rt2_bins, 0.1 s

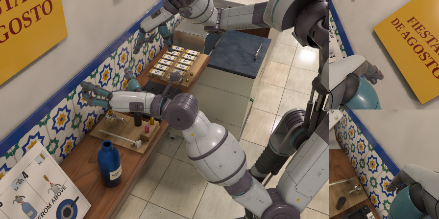R 541 -302 312, 1 0 -100, 100 1 1, 83, tips 21 -14 152, 22 125 154, 8 54 93. L 721 15 414, 43 -90 -1, -90 -43 2, 119, tips 21 13 152, 30 -130 154, 6 -130 154. Base. Camera 700 829 1021, -14 -73 -67, -99 16 3

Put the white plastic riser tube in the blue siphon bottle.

0 129 131 127 126 127 130 78 128 128 128 128 126 129 128 128 128 128 128 128 128 128 128 0 128 128 128 128 128 128 128 128 128 128 128 128
